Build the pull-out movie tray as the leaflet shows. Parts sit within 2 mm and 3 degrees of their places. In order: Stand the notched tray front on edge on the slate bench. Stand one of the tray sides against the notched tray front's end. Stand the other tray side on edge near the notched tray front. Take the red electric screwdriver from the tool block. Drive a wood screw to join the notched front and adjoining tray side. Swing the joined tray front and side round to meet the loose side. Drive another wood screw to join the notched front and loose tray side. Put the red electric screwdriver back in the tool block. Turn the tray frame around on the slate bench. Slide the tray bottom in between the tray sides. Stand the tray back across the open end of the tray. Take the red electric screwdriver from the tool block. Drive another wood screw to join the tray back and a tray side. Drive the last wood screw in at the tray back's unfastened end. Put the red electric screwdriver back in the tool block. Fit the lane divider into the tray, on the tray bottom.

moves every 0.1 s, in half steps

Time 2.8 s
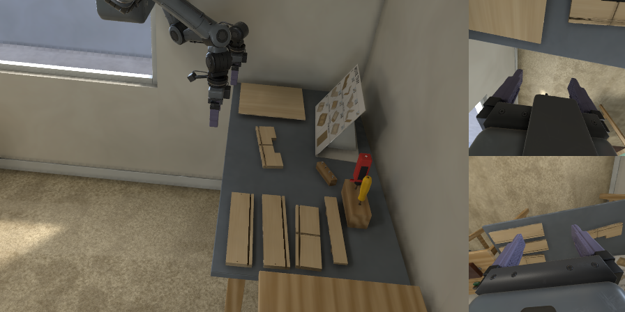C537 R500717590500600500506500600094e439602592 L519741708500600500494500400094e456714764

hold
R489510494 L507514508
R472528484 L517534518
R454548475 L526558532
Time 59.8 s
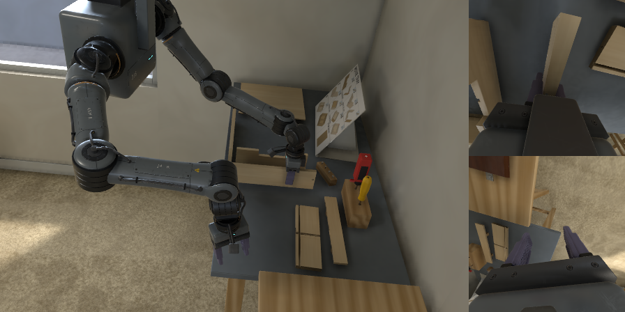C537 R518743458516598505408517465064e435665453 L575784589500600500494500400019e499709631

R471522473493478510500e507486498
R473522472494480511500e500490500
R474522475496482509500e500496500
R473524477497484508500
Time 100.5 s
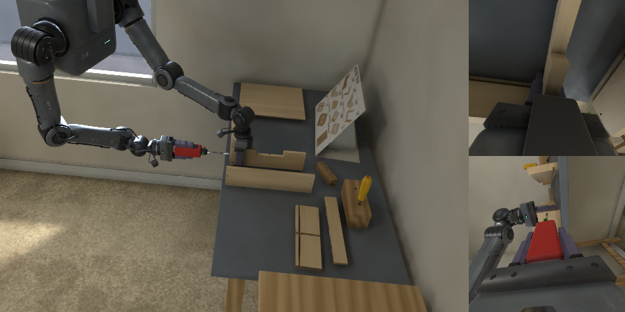C537 R481783627600499495501600496046e357744593 L528792625500600499495499400019e451723671

hold
R525496497
hold
hold
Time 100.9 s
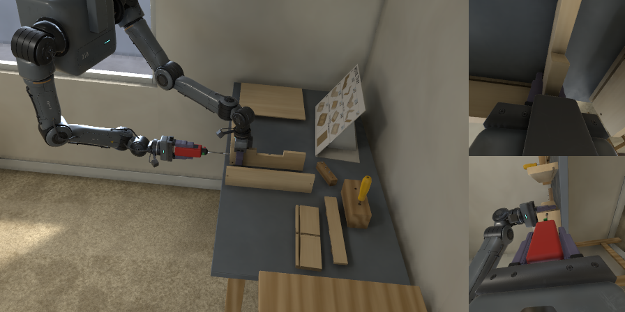C537 R481783627600499495501600496046e358744593 L528792625500600499495499400019e451723671

hold
hold
hold
hold
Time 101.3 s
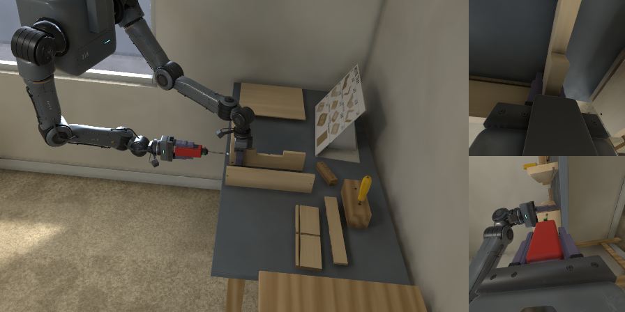C537 R481783627600499495501600496046e358744593 L528792625500600499495499400019e451723671

hold
hold
hold
hold
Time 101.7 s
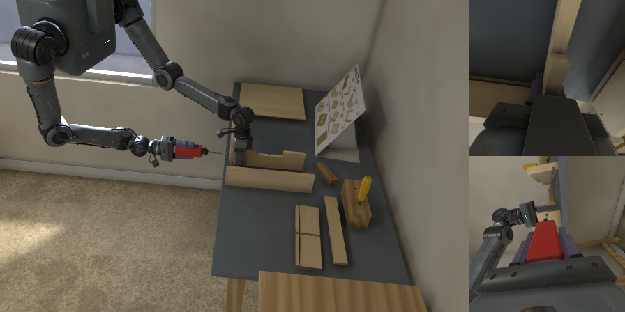C537 R481783627600499495500600496046e358744593 L528792625500600499495499400019e451723671

hold
hold
hold
hold
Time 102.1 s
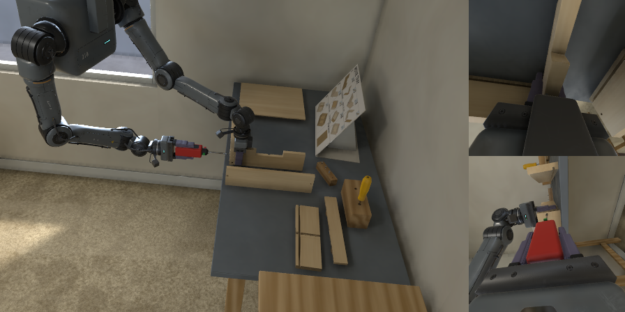C537 R481783627600499495500600496046e358744593 L528792625500600499495499400019e451723671

R521496496
R524496495
R526494495
R526494495
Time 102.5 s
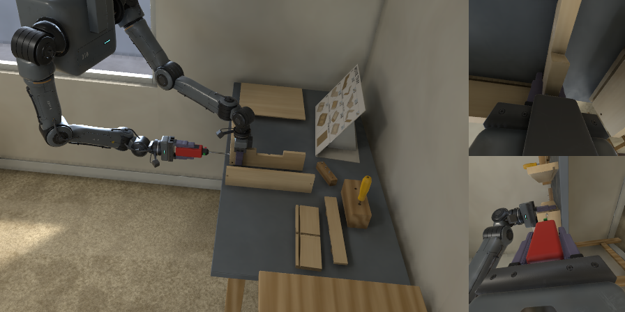C537 R482783627600499495501600496046e358744593 L528792625500600499495499400019e451723671

R526496495
R526496495
hold
R528494496
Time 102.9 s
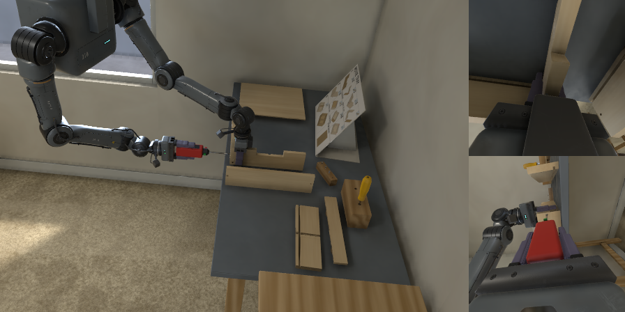C537 R482783627600499495501600496046e359744593 L528792625500600499495499400019e452723671

hold
hold
R526496495
R528496496
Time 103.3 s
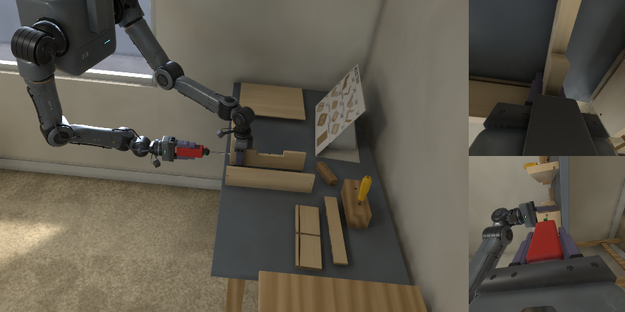C537 R482783627600499495501600496046e359744593 L528792625500600499495499400019e452723671

hold
hold
R526494495
hold
